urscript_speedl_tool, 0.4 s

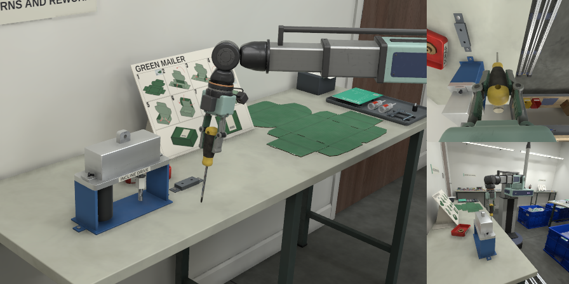R 24 635 1549, -12 98 -14, 76 0 -65, 31. Camera 1581, 2 38 93, 100 -5 0

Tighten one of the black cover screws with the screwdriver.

speedl(in_tool([-0.091, -0.099, -0.172, -0.23, 0.16, -1.62]), a=5)
rq_move(182)
